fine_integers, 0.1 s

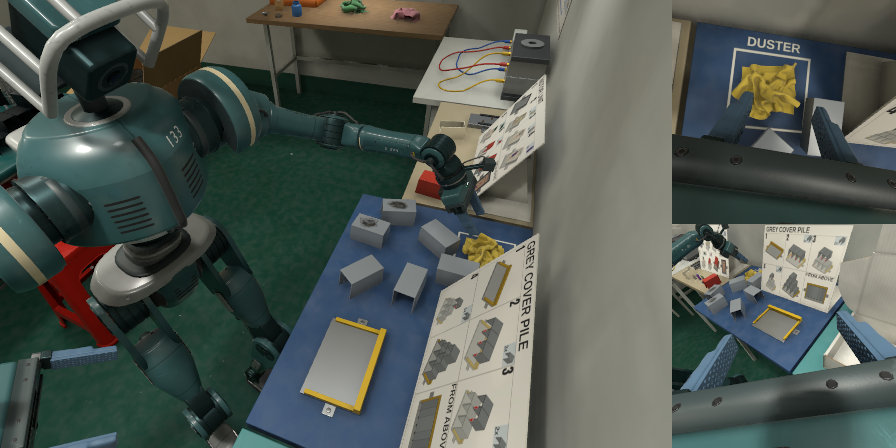R 328 -252 335, 49 80 -35, 86 -52 1, 110. L 534 518 144, 55 12 -83, 18 -98 -2, 66. Base. Camera 700 -232 826, -45 56 -70, 80 60 -4
32756,-25188,33523,-19140,-10931,-13453,11000,53426,51764,14360,-29231,-2589,-8899,6578,0,0,0

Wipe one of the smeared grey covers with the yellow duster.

32763,-25202,33488,-19134,-10929,-13450,11000,54081,54156,10711,-28951,-6090,-6817,6578,-25,7,1
